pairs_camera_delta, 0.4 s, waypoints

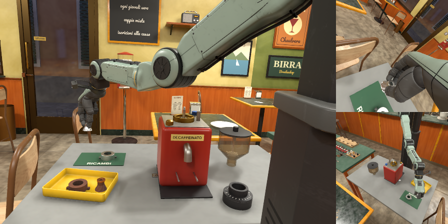R -338 46 944, -5 98 21, -61 -20 77, 13, tips 20 40 148, 31 72 150, 8 72 150, -13 51 67. Camera 418, 5 -98 -21

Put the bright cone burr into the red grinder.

position x=+2 y=-36 z=-8 grip=-12 thumb thumb_x=+1 thumb_y=+12 thumb_z=-4 index index_x=-1 index_y=-5 index_z=-2 middle middle_x=+0 middle_y=-7 middle_z=-3 ring ring_x=+0 ring_y=+0 ring_z=+0
